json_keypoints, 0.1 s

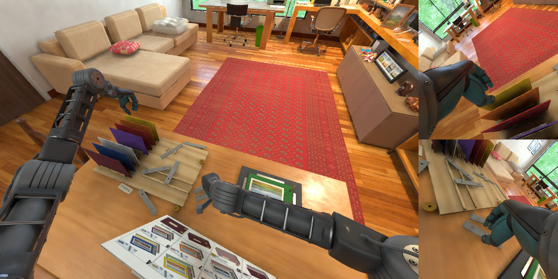R 484 128 34, 0 1 -100, 76 65 1, 22, tips 15 28 125, 24 65 126, 6 65 126, -10 41 66. L 666 598 192, -4 -1 -100, -100 -2 4, 20, tips 15 -29 124, 24 -64 126, 6 -64 125, -10 -41 66. Base. Camera 233 28 668, 62 24 -75, 36 -93 0
{"right": {"points": [484.3, 127.0, 154.3, 468.3, 114.4, 34.2, 500.1, 141.8, 34.4], "thumb": [15.1, 28.4, 124.6], "index": [23.7, 65.5, 125.8], "middle": [6.1, 65.2, 125.6], "ring": [-10.0, 40.5, 65.8]}, "left": {"points": [671.3, 599.4, 312.1, 646.3, 598.1, 193.1, 686.4, 598.9, 191.4], "thumb": [15.0, -29.2, 124.4], "index": [23.7, -64.4, 125.8], "middle": [6.5, -64.3, 125.1], "ring": [-10.0, -40.5, 65.8]}, "base": [0.0, 0.0, 0.000]}

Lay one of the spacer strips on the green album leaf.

{"right": {"points": [483.6, 126.8, 148.9, 467.8, 114.2, 28.7, 499.5, 141.6, 29.0], "thumb": [15.2, 28.2, 124.6], "middle": [6.1, 65.3, 125.6], "ring": [-10.0, 41.0, 65.6]}, "left": {"points": [671.4, 599.3, 312.1, 646.4, 597.9, 193.1, 686.5, 598.7, 191.4], "thumb": [15.0, -28.8, 124.4], "index": [24.0, -64.7, 125.6], "middle": [6.5, -64.2, 125.2], "ring": [-10.0, -40.5, 65.9]}}
